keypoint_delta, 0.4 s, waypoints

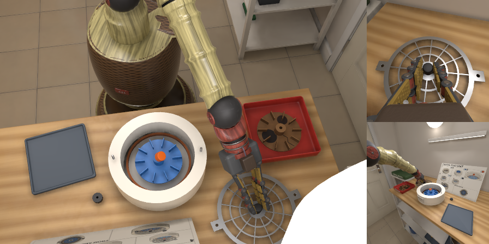R 191 985 276, 34 71 -61, -87 0 -49, 22. Camera 1025, 0 88 47, 100 0 0

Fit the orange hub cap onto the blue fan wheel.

R494400504490501494508501504
